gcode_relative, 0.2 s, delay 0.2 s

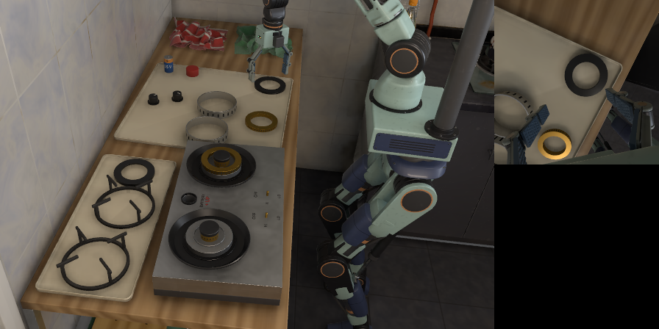R 420 -284 878, 0 1 -100, -79 -62 -1, 124. Base. Camera 302 1352 1785, 8 -78 -62, -99 -14 5

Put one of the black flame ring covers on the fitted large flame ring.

G91 G1 X-1.5 Y-13.3 Z-12.2 A0.0 B-0.3 C-0.4 S124.4
